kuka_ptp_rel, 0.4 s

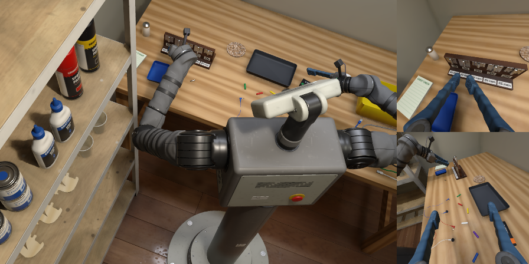R joints 9 81 -23 125 -86 37 -43, 474 -249 168, 47 69 -55, 82 -57 -2, 124. L joints 30 25 -25 101 40 -90 -145, 690 244 93, 73 2 -68, -23 -94 -27, 15. Camera -526 396 1495, 50 -13 -86, -7 -99 11

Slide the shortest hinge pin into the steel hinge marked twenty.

L: PTP_REL {A1 5.86, A2 -1.32, A3 -4.55, A4 -5.31, A5 25.27, A6 -22.10, A7 -10.36}
